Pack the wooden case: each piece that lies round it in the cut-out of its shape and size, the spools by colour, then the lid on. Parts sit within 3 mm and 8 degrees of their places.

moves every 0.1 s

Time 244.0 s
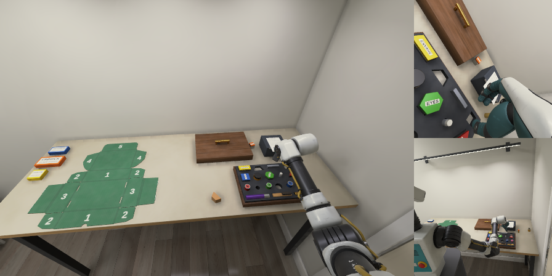C539 R592646391532594508473501596036t515522624i524573625m506573625r490540566l479539559e578614287

R501498500501501499500
R499498499
hold
hold
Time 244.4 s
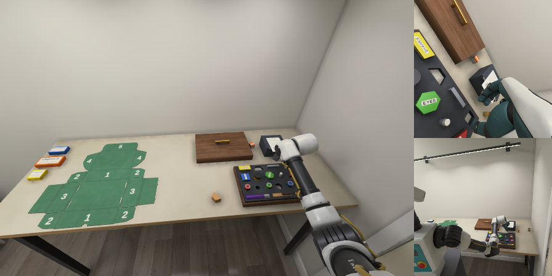C539 R592646392533594509474500596037t515521625i524573625m506573625r490540566l479539559e578614287

B503493500
B509480501
B517466502
B522454503
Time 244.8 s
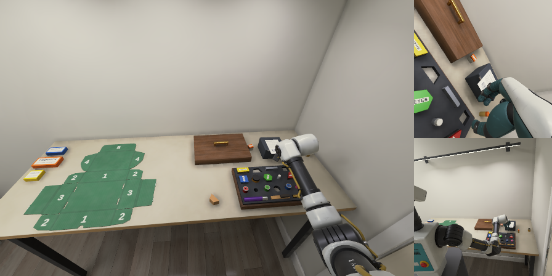C538 R594645393534594510474500596036t515521625i524573625m506573625r490540566l479539559e581614289

B525447503
B527443503
B526447503
B523453503
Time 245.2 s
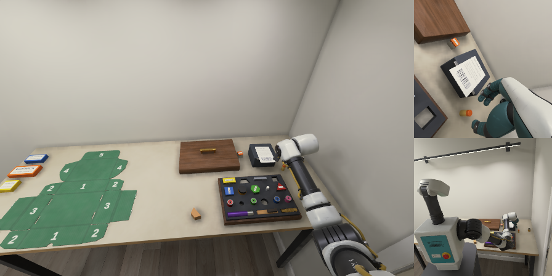C539 R592647392533594509474500596036t515521625i524573625m506573625r490540566l479539559e577614286

B517464502
B511476501
hold
hold
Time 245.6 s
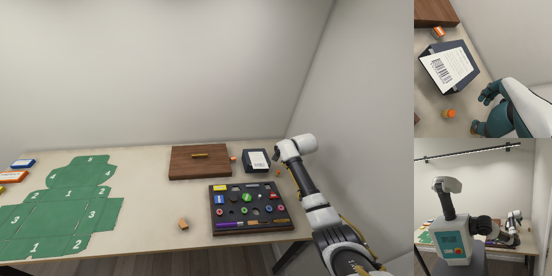C539 R591646390533594509473500596036t515521625i524573625m506573625r490540566l479539559e576615284

hold
hold
hold
hold
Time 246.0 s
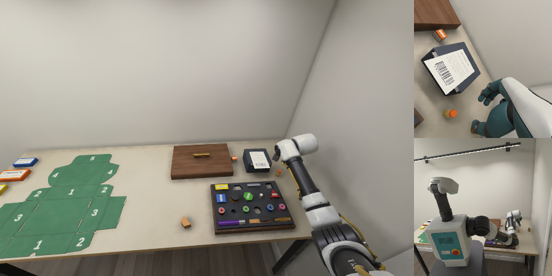C539 R593646392533594509474500596036t515521625i524573625m506573625r490540566l479539559e579614287

hold
hold
hold
hold
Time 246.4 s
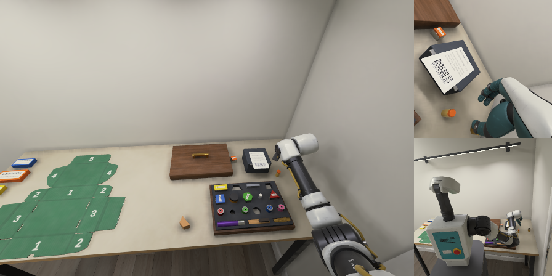C539 R592646392533594509474500596036t515521625i524573625m506573625r490540566l479539559e578614286

R500498499
R509499502
R520499505
R533499509
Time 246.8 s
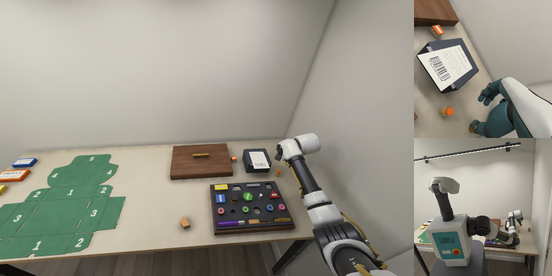C539 R596646393533594509473500596036t515521625i524573625m506573625r490540566l479539559e580613288

R541499512
R544501513
R541505512
R531513508
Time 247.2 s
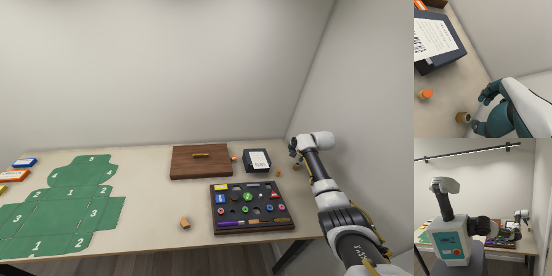C539 R613648398533594509473501596036t515521625i524573625m506573625r490540566l479539559e582605295

R519520504
R507522501
R501518499
R499509498
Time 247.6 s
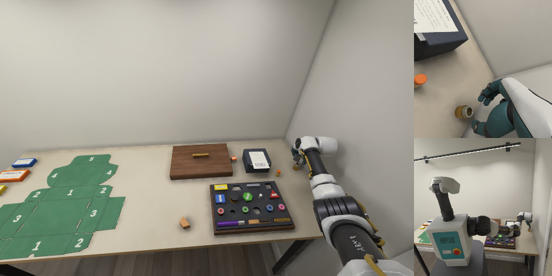C539 R618656400533594509473501596036t515521625i524573625m506573625r490540566l479539559e579602299

hold
hold
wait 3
R498498498
hold
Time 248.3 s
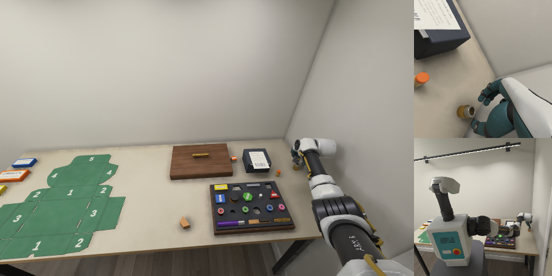C539 R618658399533594509473500596036t515521625i524573625m506573625r490540566l479539559e579603299

hold
hold
R500505498
R500513499
R499517499
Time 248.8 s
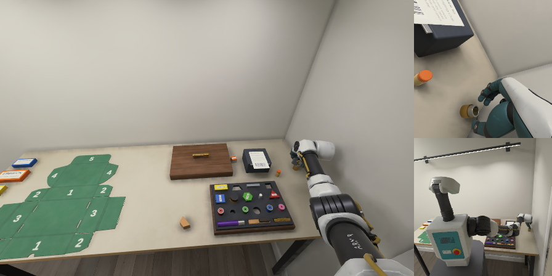C539 R618662400533594509473500596036t515521625i524573625m506573625r490540566l479539559e577602301

R499515499
R499508498
hold
R499498497
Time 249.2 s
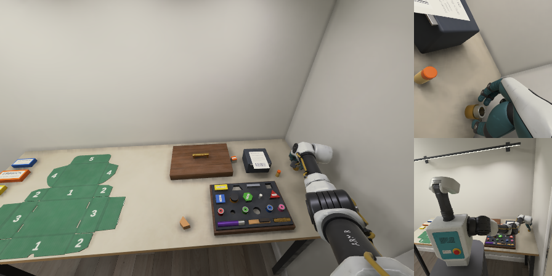C539 R618665400533594509473500596036t515521625i524573625m506573625r490540566l479539559e575601303

Rt500506500i500495500m500495500
hold
Rt500506500i500495500m500495500
Rt500505500i500495500m500495500
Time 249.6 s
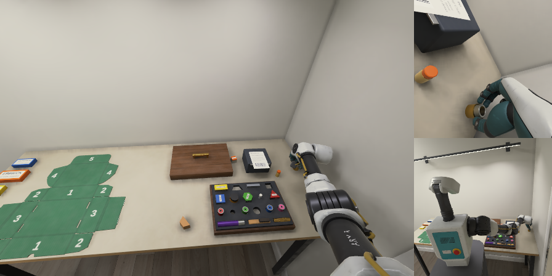C539 R618665400533594509473500596025t515528625i524567625m506567626r490540566l479539559e575601303

Rt500505500i500495500m500495500
Rt500505500i500495500m500494500
Rt500500499i500500499m500494500
Rt500503499i500498499m500499499
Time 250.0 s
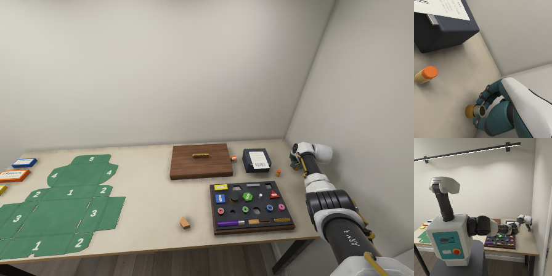C539 R618665400533594509473500596020t515528625i524565625m506562626r490540566l479539559e575601303

Rt500509498i500496499m500498498r500500499
Rt501514497i499494499m500497498r500500497l500500498
Rt501514496i499494499m500495498l501500497
Rm500494498r500500497
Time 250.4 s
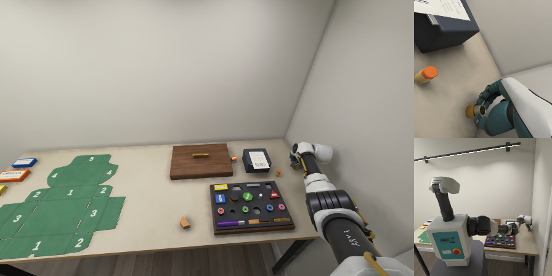C539 R618665400533594509473500596018t515531624i524564625m506563625r490540563l479539557e575601303

Rr500500497l501501497
Ri499493498r500500497
hold
Rt501511497r500500497l500500498
R499491498
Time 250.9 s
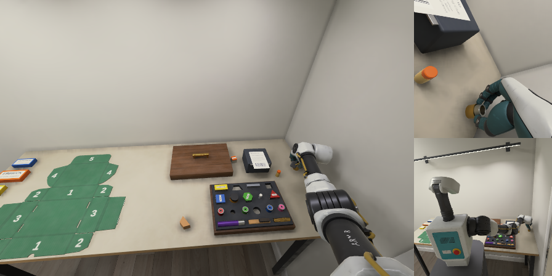C539 R618665400533594509473500596017t515531624i524564625m506563625r490540560l479540554e575601303

R499479498
R498464497r500501498l500501498
R495451494501500501500
R489449488501499501500t502513496i499493498m500493497
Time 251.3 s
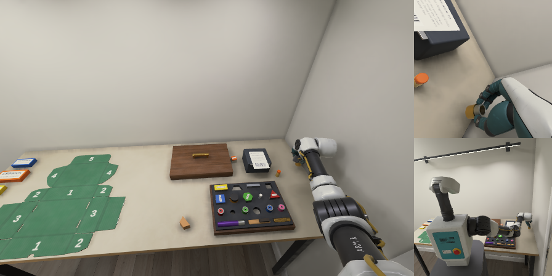C539 R618654399533594509474500596017t515531624i524564625m506563625r490541557l479541552e581603297

R480458479500497501500r499501499l500501499
R471471472500496501500
R464483465500495501500m499493497r500501499
R460492461501495501500
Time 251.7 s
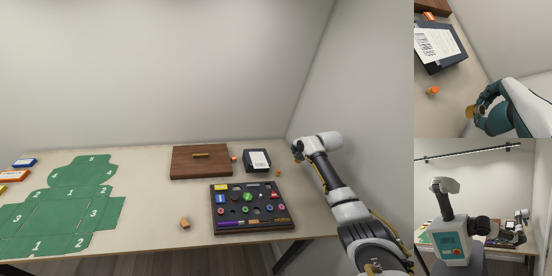C539 R608641390532594512469499595017t515531624i524564625m507562625r490542556l478542551e592606283

R457497459500494502500
R456499459500494502500
R457499459500494502500
R457499460501495502500
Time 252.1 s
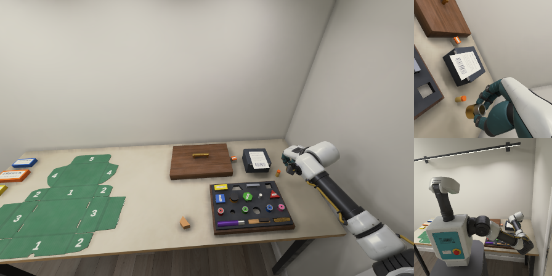C539 R591641374530594515462498592017t515531624i524564625m506562625r490542556l478542551e601605267

R457499460501494501500
R457499461501494501500
R457499460500494501500
R457499460500494501500
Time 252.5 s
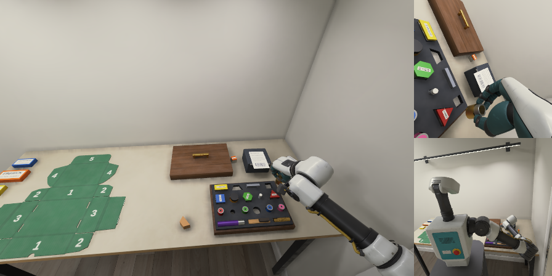C539 R574641358527594519454496589017t515531624i524564625m506562625r490542556l478542551e606603256

R457499461501494501500
R458501462501495501500
R461506465501495501500
R466513470500496501500i498492498m500494498r499501500
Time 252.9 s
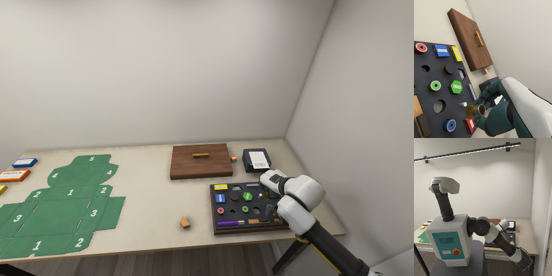C539 R557642343525594522448493585017t515531624i524564625m506562625r490542556l478542551e595616244

R475522479500497500500
R485529488500498500500
R493529496
R498522499
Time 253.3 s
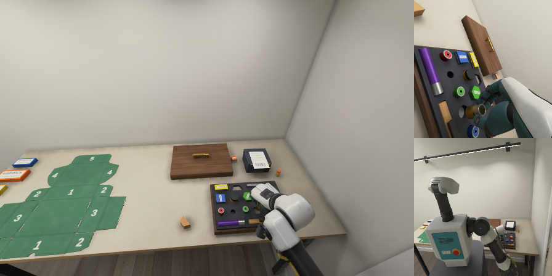C539 R551652337524594523445493583017t515531624i524564626m506562625r490543556l478542551e578627234

R499512501
hold
hold
hold
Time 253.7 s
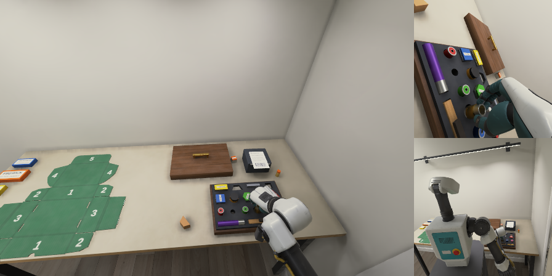C539 R551656337524594523445493583017t515531624i524564626m506562625r490543556l478542551e575628233

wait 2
R499499501
R499499502
Rt500512497i499491497
hold
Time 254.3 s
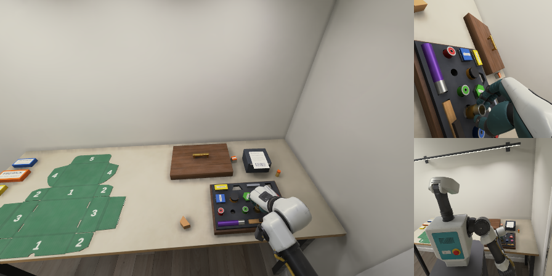C539 R551656338523594523445493583017t515531624i524563625m506562625r490543556l478542551e575628233

hold
R499499502497500503500
R500500503495500506500t502514496i499493498m500495498
R500501502496500505500
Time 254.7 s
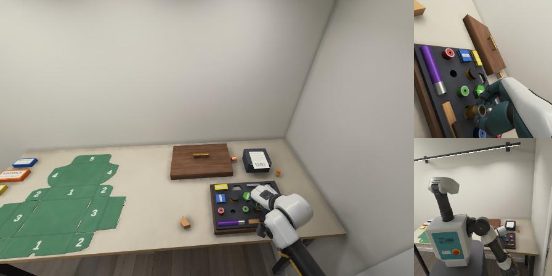C539 R551656338519596519446494584017t514531624i524563625m506562625r490543556l478542551e580626235

R499502501
R498502500
R498502500
R498502500
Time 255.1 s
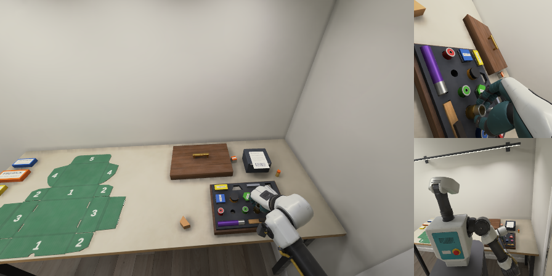C539 R551657338518597519446494584017t514531624i524563625m506562625r490543556l478542551e581626236

R499502500
hold
Rt503513496i498492497
hold
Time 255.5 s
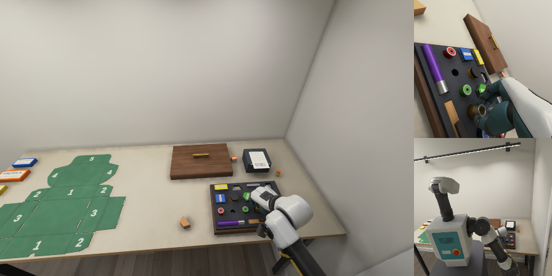C539 R551658338518597519446494584017t515531624i524563625m506562625r490543556l478542551e580626235

hold
R498501500
R498504500
R498506501
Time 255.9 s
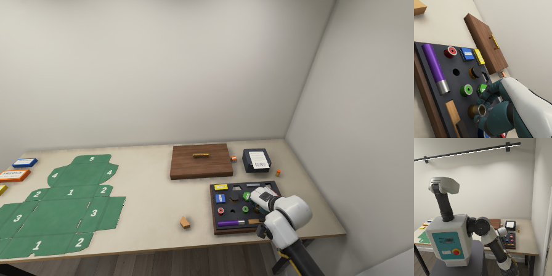C539 R551659338518597519446494584017t515531624i524563625m506562625r490543556l478542551e579626235

R499506501t502510498i499494499m500496499
R499504500t501503499i500498499m500499499
R499501500t500499500i500501500m500501500
Rt500497500i500503500m500503500
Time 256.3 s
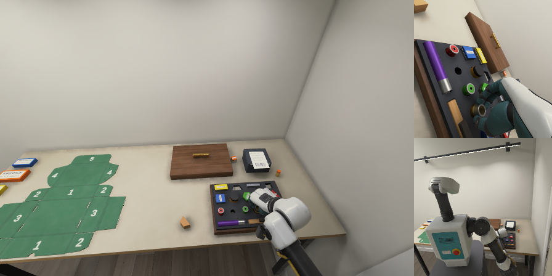C539 R551661338518597519446494584020t515529625i524564625m506563625r490543556l478542551e578627234

Rt500496500i500505500m500505500
hold
Ri500501500m500503500r500499502l500499502
Rt500499500r501497504l500499503
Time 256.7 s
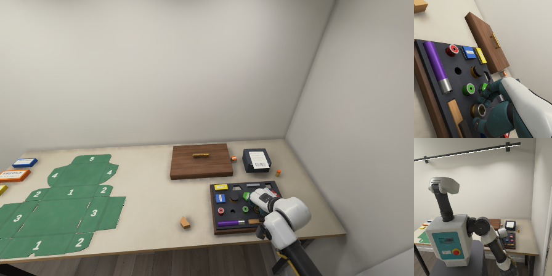C539 R551661338518597519446494584027t515526625i524568625m506568625r490542557l478541552e578627234

Rr500498506l501497504
Ri500501500r500499504l501499505
hold
Rr500500502l500500503
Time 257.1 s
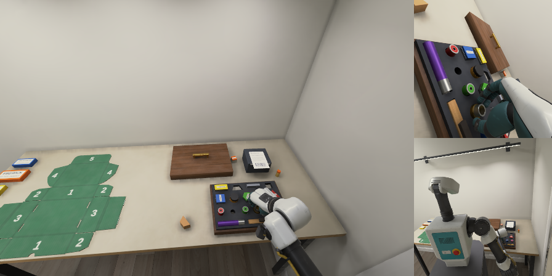C539 R551661338518597519446494584028t515525625i524568625m506568625r490540563l478539557e578627234

Rr500500502
Rr500500502l500500502
R499493501r500500502
R498481503r500500502
R497470511501501501500t500493500i500506500m500507500
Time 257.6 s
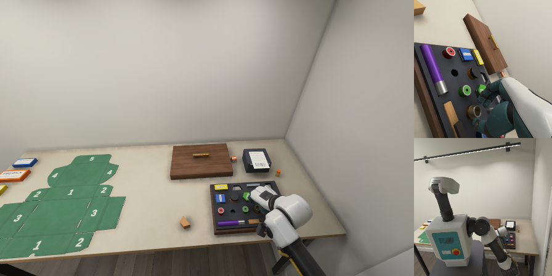C539 R551658338518597519446494584028t515525625i524569625m506568625r490540565l478539559e580626236

R494465524501503501500
R492470538501504501500t500495500
R489481549501506502500
R488492553501506502500
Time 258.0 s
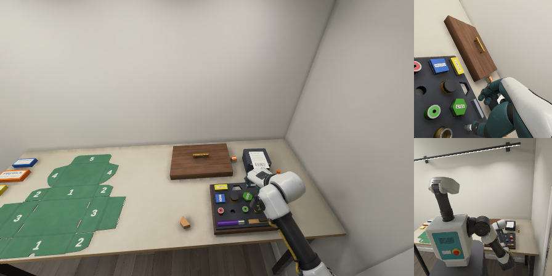C539 R548647354517597519452491587041t515519625i524574625m506575625r490540566l478539559e573630251

R488497555501507502500
R488498555501507502500
R489499554502507503500
R489499554502507502500
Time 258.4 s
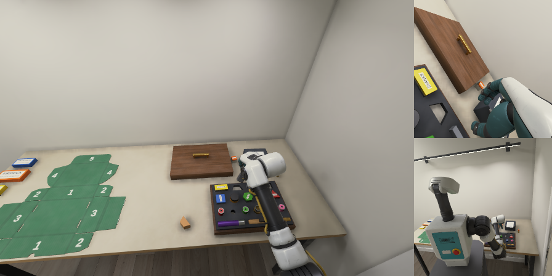C539 R544647376515597519460488591041t515519625i524574625m506575625r490540566l478539559e557631270

R489499554502507502500
R489498555502507502500
R489499555503507502500
R490501552503506502500
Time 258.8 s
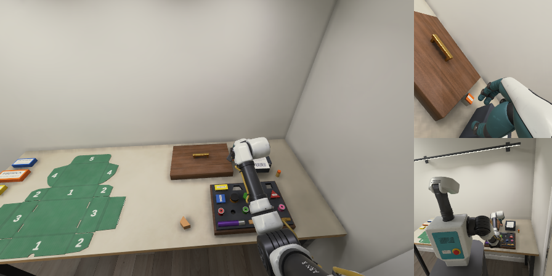C539 R540647399514597519470485594041t515519625i524574625m506575625r490540566l478539559e545624288

R490505549502506502500
R493513539502505502500
R495522526502504501500
R498528513
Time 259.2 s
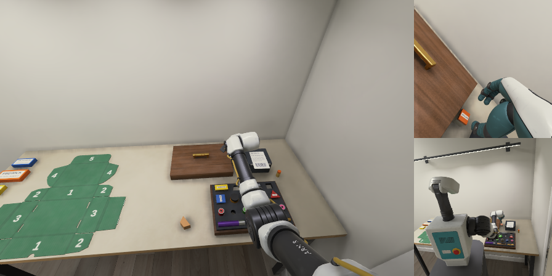C539 R537653413512597520476484596041t515519625i524574625m506575625r490540566l478539559e539615300

R499526504
R500519499
R500509498
hold
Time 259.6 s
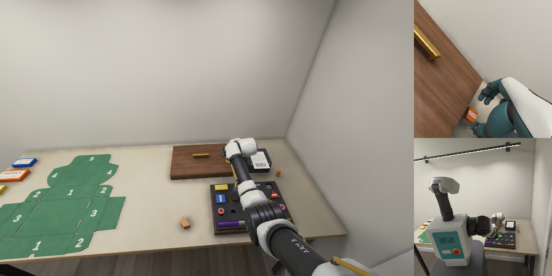C539 R537660414513597521476483596041t515519625i524574625m506575625r490540566l478539559e537614301

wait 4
R500498497
hold
R500498497
hold
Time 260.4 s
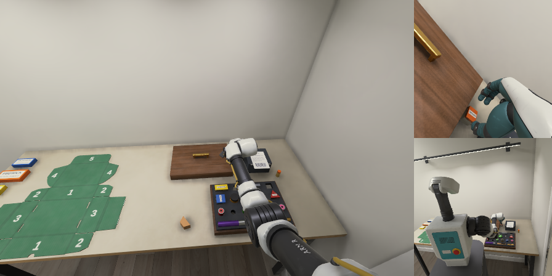C539 R538660413513597521476483595041t515519625i524574625m506575625r490540566l478539559e538614301

hold
hold
R499506499500501500500
R499514500500502500500
R498519499
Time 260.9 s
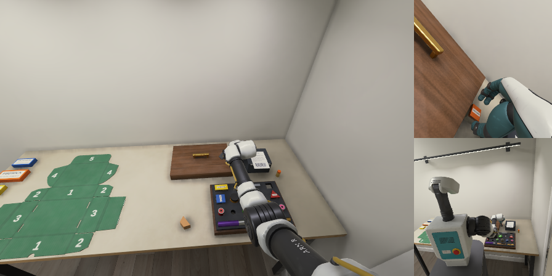C539 R538664414513597520477483596041t515519625i524574625m506575625r490540566l478539559e537614301

R498517499
R499511498
hold
hold
Rt500507500i500496500m500495500
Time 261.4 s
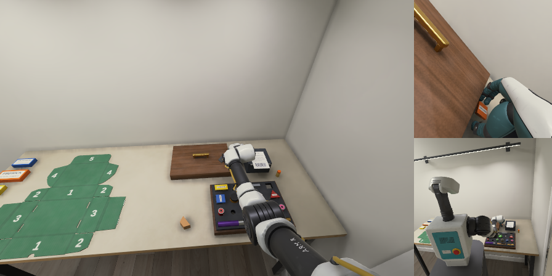C539 R537668413513597520478483596041t515519625i524575625m506575625r490540566l478539559e536613302

hold
R499498499t500506500i500496500m500495500
Rt500505500i500496500m500495500
Rt500505500i500496500m500495500
